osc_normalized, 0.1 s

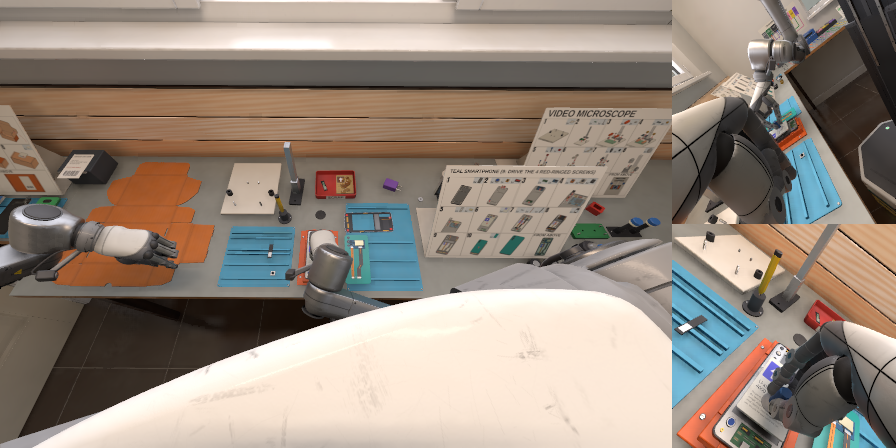R 401 -56 63, 2 7 -100, 98 -19 0, 3, tips 17 40 133, 27 58 135, 6 61 135, -10 36 72. L 451 300 162, -9 -30 -95, 30 90 -31, 0, tips 23 -48 87, 19 -52 134, 6 -47 80, -11 -44 71. Base. Head -18 60. Camera 117 -18 744, 47 -16 -87, -31 -95 0

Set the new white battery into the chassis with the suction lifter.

[-0.001, -0.002, -0.006, 0.000, 0.000, 0.000, 1.00, 0.000, 0.000, 0.000, 0.000, 0.000, 0.000, 0.000, 0.000, 0.000, 0.000, 0.000, 0.000, 0.000, 0.000, 0.000, 0.000, 0.000, 0.000, 1.00, 0.000, 0.000, 0.000, 0.000, 0.000, 0.000, 0.000, 0.000, 0.000, 0.000, 0.000, 0.000, 0.000, 0.000, 0.000, 0.000, 0.000]
